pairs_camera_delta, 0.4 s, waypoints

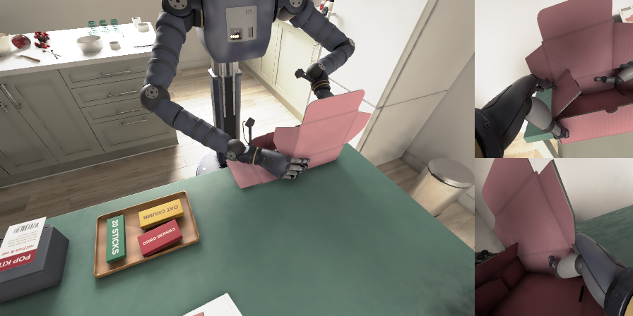R 209 7 721, 91 3 41, 37 39 -84, 0, tips 21 51 117, 21 63 127, 4 57 125, -13 52 122, -28 54 109. L 307 -112 800, -17 97 19, -49 -25 83, 96, tips 14 12 122, 26 -92 127, 4 -107 125, -12 -107 122, -28 -104 102. Base. Camera 1419, 0 -72 -70

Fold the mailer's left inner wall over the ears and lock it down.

R: position x=+3 y=+4 z=+6 rotation rx=+0.4 ry=-0.9 rz=+0.3 thumb thumb_x=-2 thumb_y=+13 thumb_z=-8 index index_x=-1 index_y=-25 index_z=-10 middle middle_x=+1 middle_y=-9 middle_z=-4 ring ring_x=+0 ring_y=-2 ring_z=-1 little little_x=+0 little_y=+0 little_z=+0 | L: position x=-13 y=+8 z=-3 rotation rx=+4.3 ry=-0.7 rz=+0.9 grip=-3 thumb thumb_x=+1 thumb_y=-3 thumb_z=+1 index index_x=-1 index_y=-1 index_z=+0 middle middle_x=+0 middle_y=+0 middle_z=+0 ring ring_x=+0 ring_y=+0 ring_z=+0 little little_x=+0 little_y=+0 little_z=+0 | base forward=+0 left=+0 turn_left=+0.0
